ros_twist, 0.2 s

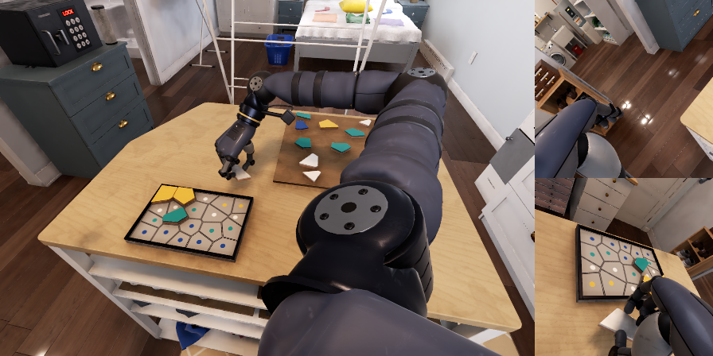R 385 -453 47, 0 0 -100, 30 95 0, 13, tips 18 27 107, 18 66 108, 6 44 63, -10 43 57, -22 42 51. L 610 -9 232, 1 0 -100, -100 0 -1, 96, tips 15 12 123, 21 -106 124, 4 -106 125, -13 -107 122, -28 -104 102. Base. Head -61 44. Camera 90 -72 496, 35 -63 -70, -88 -48 0

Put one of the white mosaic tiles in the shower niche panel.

right_twist: {linear: {x: 0.106, y: 0.208, z: -0.005}, angular: {x: 0.02, y: 0.00, z: 1.32}}
right_gripper: {position: 0.000}
right_thumb: {thumb_x: 0.000, thumb_y: 0.000, thumb_z: 0.000}
right_index: {index_x: 0.000, index_y: 0.000, index_z: 0.000}
right_middle: {middle_x: 0.000, middle_y: 0.000, middle_z: 0.000}
right_ring: {ring_x: 0.000, ring_y: 0.000, ring_z: 0.000}
right_little: {little_x: 0.000, little_y: 0.000, little_z: 0.000}
left_twist: {linear: {x: 0.000, y: 0.000, z: 0.000}, angular: {x: 0.00, y: 0.00, z: 0.00}}
left_gripper: {position: 0.096}
left_thumb: {thumb_x: 0.000, thumb_y: 0.000, thumb_z: 0.000}
left_index: {index_x: 0.000, index_y: 0.000, index_z: 0.000}
left_middle: {middle_x: 0.000, middle_y: 0.000, middle_z: 0.000}
left_ring: {ring_x: 0.000, ring_y: 0.000, ring_z: 0.000}
left_little: {little_x: 0.000, little_y: 0.000, little_z: 0.000}
cmd_vel: {linear: {x: 0.000, y: 0.000}, angular: {z: 0.00}}
head: {pan: 0.00, tilt: 0.00}
